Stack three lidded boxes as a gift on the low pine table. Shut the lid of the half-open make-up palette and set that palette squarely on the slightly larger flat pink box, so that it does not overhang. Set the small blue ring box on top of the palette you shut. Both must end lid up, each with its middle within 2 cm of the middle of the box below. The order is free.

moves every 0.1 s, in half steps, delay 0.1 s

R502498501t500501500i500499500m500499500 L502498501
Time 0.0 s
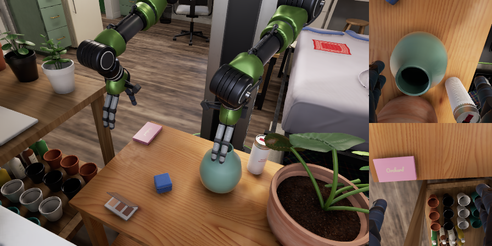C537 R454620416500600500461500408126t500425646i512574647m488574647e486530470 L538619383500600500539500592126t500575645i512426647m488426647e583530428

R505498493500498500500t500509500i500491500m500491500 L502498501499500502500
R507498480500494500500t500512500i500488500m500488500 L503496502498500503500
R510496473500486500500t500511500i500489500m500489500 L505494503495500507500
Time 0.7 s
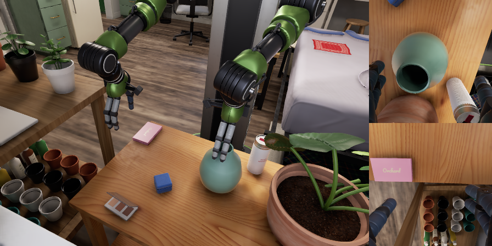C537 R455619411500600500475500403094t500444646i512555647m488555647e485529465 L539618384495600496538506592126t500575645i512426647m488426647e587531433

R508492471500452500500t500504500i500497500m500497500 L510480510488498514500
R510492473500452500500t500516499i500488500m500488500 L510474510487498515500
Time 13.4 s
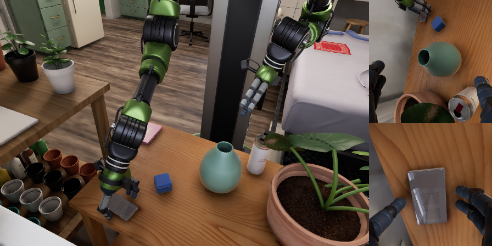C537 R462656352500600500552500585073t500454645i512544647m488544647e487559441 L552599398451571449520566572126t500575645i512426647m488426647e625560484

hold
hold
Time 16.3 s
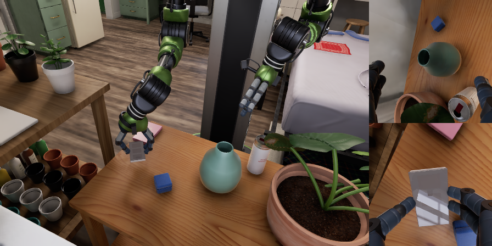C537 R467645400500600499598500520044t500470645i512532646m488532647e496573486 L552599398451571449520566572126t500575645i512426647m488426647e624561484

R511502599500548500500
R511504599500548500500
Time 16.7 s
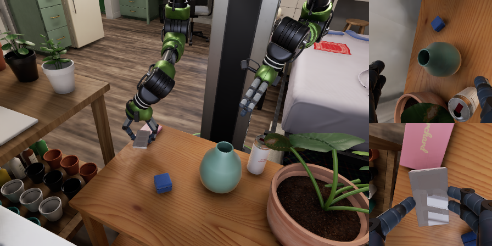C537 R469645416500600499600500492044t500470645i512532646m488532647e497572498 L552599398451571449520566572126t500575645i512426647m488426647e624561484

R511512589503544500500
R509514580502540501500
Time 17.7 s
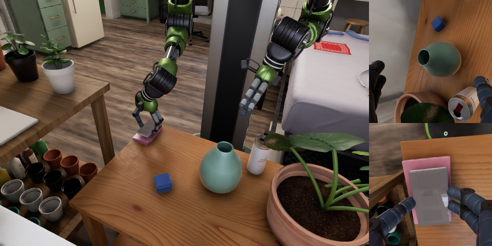C537 R471651438500600500591500459044t500470645i512532646m488532647e500570512 L552599398451571449520566572126t500575645i512426647m488426647e624561484

hold
hold
R500498497
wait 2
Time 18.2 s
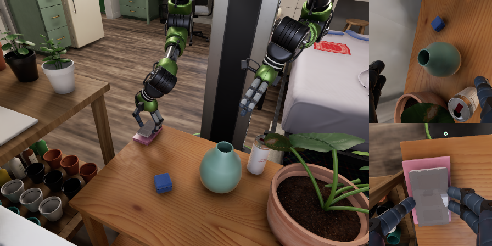C537 R471651437500600500591500459044t500470645i512532646m488532647e500570512 L552599398451571449520566572126t500575645i512426647m488426647e624561484

hold
R500500500500502500500
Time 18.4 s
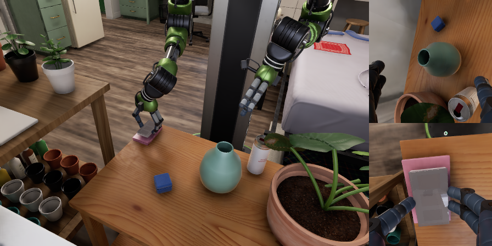C537 R471651437500600500591500459044t500470645i512532646m488532647e500570512 L552599398451571449520566572126t500575645i512426647m488426647e624561484

R499504502
R497506500
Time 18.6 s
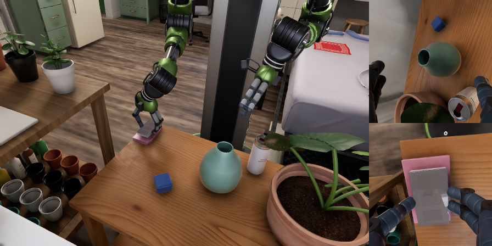C537 R471651437500600500591500459044t500470645i512532646m488532647e500570512 L552599398451571449520566572126t500575645i512426647m488426647e624561484

R496510502500502500500
R497510500
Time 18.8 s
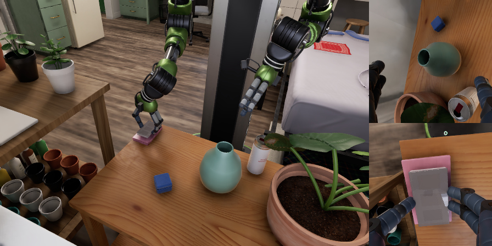C537 R471652437500600500591500458044t500470645i512532646m488532647e500570511 L552599398451571449520566572126t500575645i512426647m488426647e624561484

R497512500
R498512499
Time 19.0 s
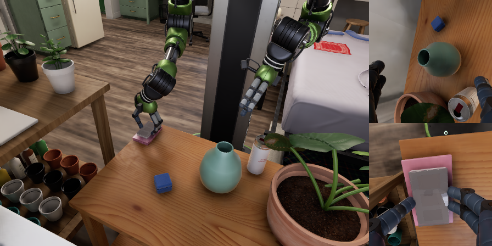C537 R471653437500600500591500458044t500470645i512532646m488532647e500570511 L552599398451571449520566572126t500575645i512426647m488426647e624561484

R500512500
R500512500
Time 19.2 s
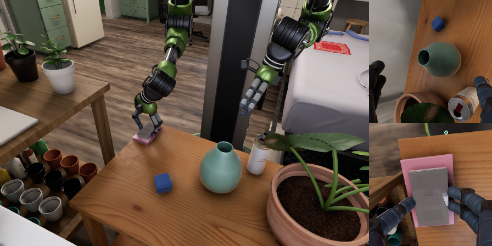C537 R471653437500600500591500458044t500470645i512531646m488532646e500570510 L552599398451571449520566572126t500575645i512426647m488426647e624561484

R500498500
hold
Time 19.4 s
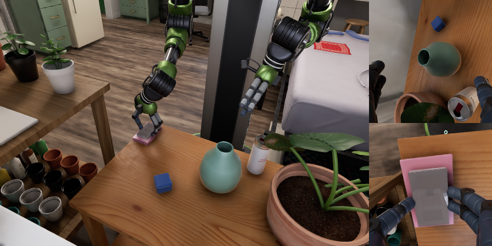C537 R471654437500600499591500458044t500470645i512531646m488531646e500570510 L552599399451571449520566572126t500575645i512426647m488426647e624560484

hold
hold
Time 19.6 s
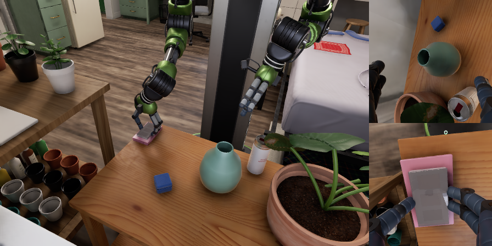C537 R471653437500600500591500458044t500470645i512531646m488531646e500570510 L552599398451571449520566572126t500575645i512426647m488426647e624561484

hold
hold
Rt500507499i500494499m500493499
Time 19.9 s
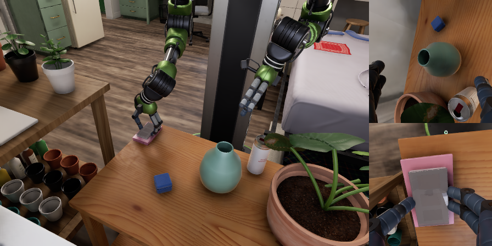C537 R471653437500600500591500458044t500470645i512531646m488531646e500570510 L552599398451571449520566572126t500575645i512426647m488426647e624561484

R500498500t500499500i500499500m500499500
Rt500499500i500501500m500501500
R500496500t500498500i500503500m500503500
R500490500t500497500i500504500m500504500
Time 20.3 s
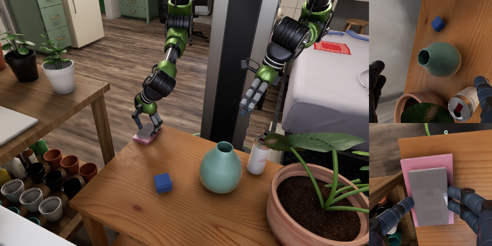C537 R471653437500600500591500458048t500467645i512532646m488532647e500570510 L552599398451571449520566572126t500575645i512426647m488426647e624561484

R503482495t500492500i500509500m500508500
R508472481500494500500t500483500i500516500m500516500
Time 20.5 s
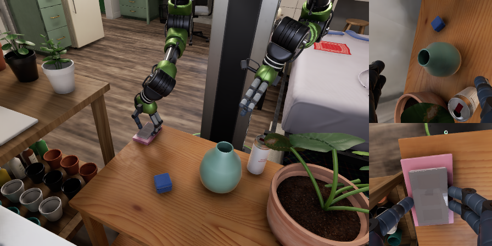C537 R471653437500600500591500458050t500467645i512534646m488534647e500570511 L552599398451571449520566572126t500575645i512426647m488426647e624561484

R513464465500486500500t500482500i500516500m500516500
R519460438500476500500i500512500
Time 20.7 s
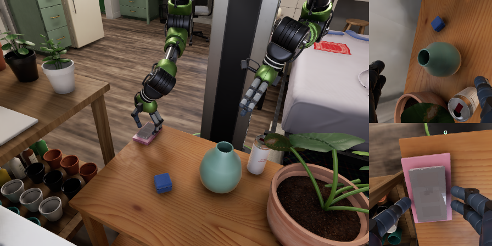C537 R471651436500600500591500458063t500460645i512540647m488540647e500570511 L552599398451571449520566572126t500575645i512426647m488426647e624561484

R526460415501468498500
R533466394501462498500t500498500
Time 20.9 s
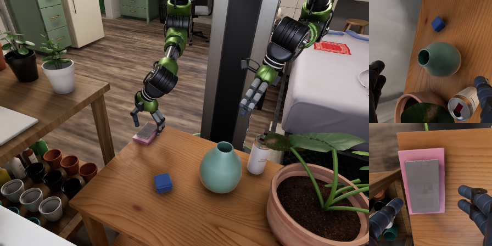C537 R472647432500600500593500464083t500449645i512549647m488549647e499571509 L552599398451571449520566572126t500575645i512426647m488426647e624561484

R538472380500458500500
R542478371500454500500m500501500
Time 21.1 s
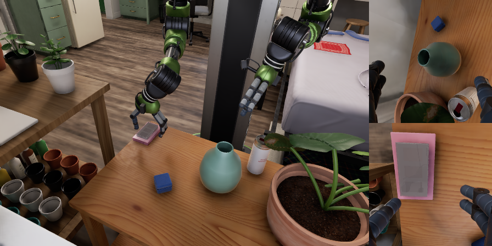C537 R475644424500600500596500474087t500447645i512551647m488551647e497572503 L552599398451571449520566572126t500575645i512426647m488426647e625561484

R545484367500454500500
R545490367500454500500
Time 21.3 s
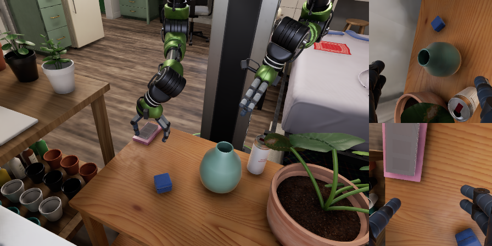C537 R478643413500600500599500486087t500447645i512552647m488551647e496572496 L552599398451571449520566572126t500575645i512426647m488426647e625561484

R543494366498454499500
R541498372498454499500
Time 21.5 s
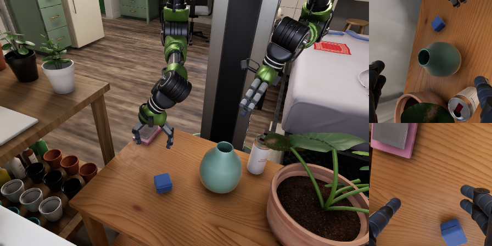C537 R482642402500600501600500500087t500447645i512552647m488552647e496573487 L552599398451571449520566572126t500575645i512426647m488426647e625561484

R538502380498458499500
R534506399498464499500
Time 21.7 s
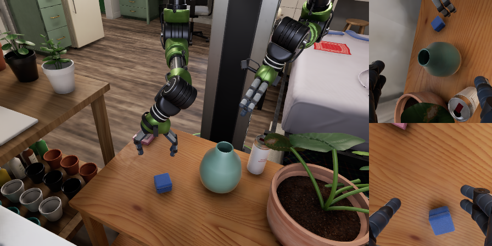C537 R486641391500600501599500513087t500447645i512552647m488552647e497572478 L552599398451571449520566572126t500575645i512426647m488426647e625561484

R527510416498472499500
R520512441498482499500
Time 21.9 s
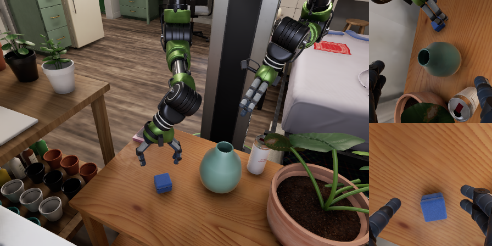C537 R489642381500600501597500525087t500447645i512552647m488552647e498571470 L552599398451571449520566572126t500575645i512426647m488426647e625561484

R513514460
R507510480
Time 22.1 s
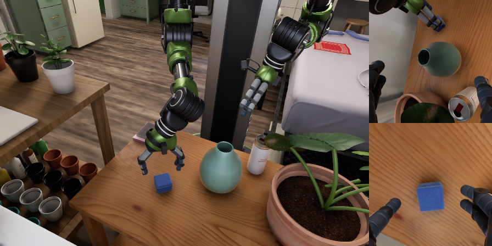C537 R491643375500600501595500531087t500447645i512552647m488552647e499569464 L552600398451571449520566572126t500575645i512426647m488426647e625561484

R503504492
hold
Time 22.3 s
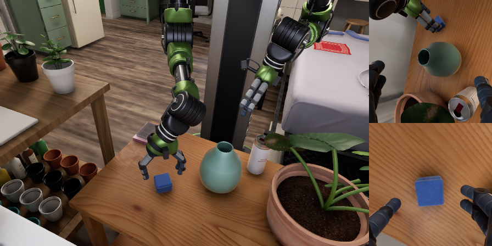C537 R492644373500600501595500532087t500447645i512552647m488552647e499569462 L552600398451571449520566572126t500575645i512426647m488426647e625561484

hold
hold
hold
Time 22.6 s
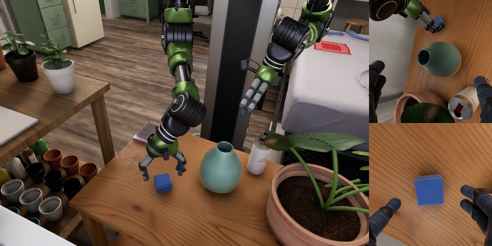C537 R492645372500600500595500532087t500447645i512552647m488552647e499569461 L552599398451571449520566572126t500575645i512426647m488426647e624561484

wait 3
R500512503t500506500i500495500m500495500
R500524503500498500500
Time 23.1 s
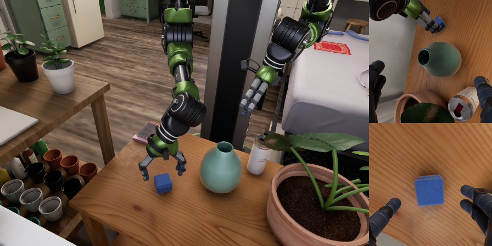C537 R492645372500600500595500532087t500447645i512552647m488552647e499569461 L552599398451571449520566572126t500575645i512426647m488426647e624561484

R500538503t500506500i500495500m500495500
R499540502t500502500i500499500m500499500
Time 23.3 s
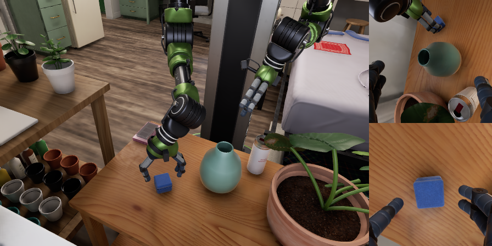C537 R492647373500600500594500533079t500452645i512548647m488548647e499569461 L552599398451571449520566572126t500575645i512426647m488426647e624561484

R499540502t500507500i500495500m500495500
R499534502t500503500i500498500m500498500
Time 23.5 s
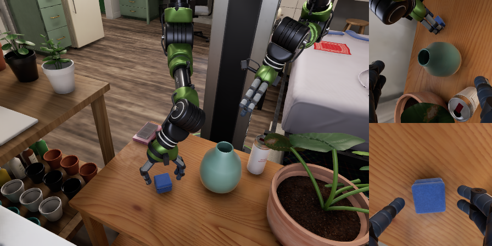C537 R492651373500600501594500533077t500453645i512547647m488547647e499568460 L552599398451571449520566572126t500575645i512426647m488426647e625561484

R500526503t500507500i500494500m500494500
R500520503t500497500i500501500m500501500
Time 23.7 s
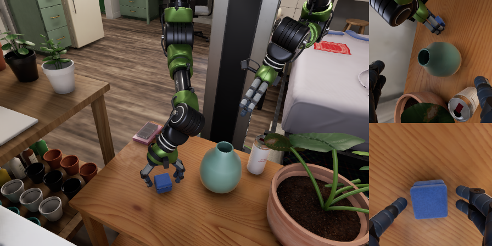C537 R492654373500600501594500533071t500457645i512545647m488545647e500568459 L552600398451571449520566572126t500575645i512426647m488426647e624561484

Ri500501500m500501500
Ri500502500m500502500
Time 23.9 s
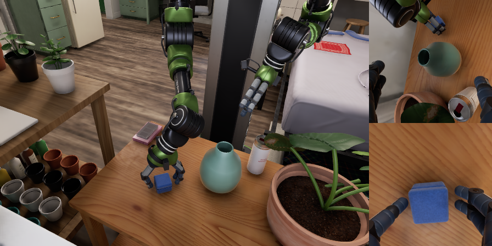C537 R492655373500600501594500533070t500457645i512544647m488544647e500568458 L552599398451571449520566572126t500575645i512426647m488426647e624561484

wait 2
Rt500505500i500496500m500496500
Rt500513500i500488500m500488500
